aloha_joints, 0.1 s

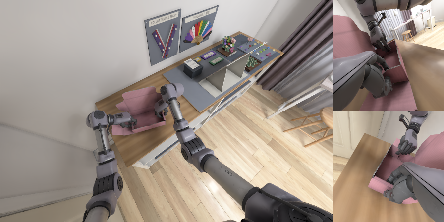R joints 38 -10 73 26 -109 -67, 555 -103 816, -14 -7 -99, 9 99 -9, 4, tips 13 37 124, 21 55 123, 5 56 123, -12 43 53, -28 40 51. L joints 32 -1 77 52 -99 -61, 555 101 808, -11 -27 -96, -22 94 -25, 0, tips 15 -41 106, 21 -53 110, 5 -45 63, -12 -42 55, -28 -39 51. Torso joints 554. Base. Camera 223 -21 1490, 47 -15 -87, -32 -95 0
[0.561, -0.012, 1.339, 0.912, -1.729, -1.062, 0.00, 0.015, -0.041, 0.106, 0.021, -0.053, 0.110, 0.005, -0.045, 0.063, -0.012, -0.042, 0.055, -0.028, -0.039, 0.051, 0.660, -0.171, 1.268, 0.462, -1.898, -1.165, 0.04, 0.013, 0.037, 0.124, 0.021, 0.055, 0.123, 0.005, 0.056, 0.123, -0.012, 0.043, 0.053, -0.028, 0.040, 0.051, 0.554, 0.000, 0.000, 0.000]

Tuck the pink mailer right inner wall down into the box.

[0.542, -0.010, 1.360, 0.920, -1.726, -1.078, 0.00, 0.016, -0.046, 0.104, 0.021, -0.047, 0.107, 0.005, -0.045, 0.063, -0.012, -0.042, 0.056, -0.027, -0.040, 0.051, 0.618, -0.150, 1.323, 0.520, -1.875, -1.158, 0.00, 0.020, 0.071, 0.105, 0.020, 0.045, 0.118, 0.005, 0.042, 0.116, -0.012, 0.042, 0.057, -0.028, 0.040, 0.051, 0.553, 0.000, 0.000, 0.000]
